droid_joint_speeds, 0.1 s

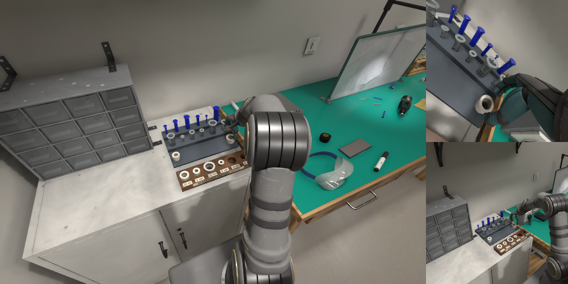R joints 22 19 -7 105 39 26 -54, 514 -181 53, 0 0 -100, 100 -8 0, 46, tips 12 10 104, 20 68 105, 6 68 105. Torso joints 537. Base. Head -24 46. Camera 13 125 603, 63 -28 -72, -41 -91 0

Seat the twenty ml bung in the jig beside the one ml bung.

[-0.07, 0.00, -0.06, -0.01, -0.07, 0.01, 0.16, 0.43, 0.000, 0.000, 0.000, 0.000, 0.000, 0.000, 0.000, 0.000, 0.000, 0.000, 0.000, 0.000, 0.00, 0.00, 0.00]
